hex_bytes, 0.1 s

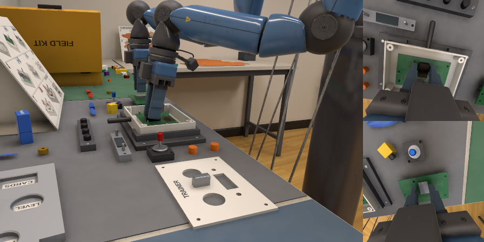R -129 177 913, 0 100 0, -36 0 93, 30. L -67 191 674, -18 98 -7, -37 0 93, 30. Base. Camera 238, 1 30 95, 100 -3 0

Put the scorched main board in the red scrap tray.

800800800800800800AEB8037FE809800800800AEB800800800
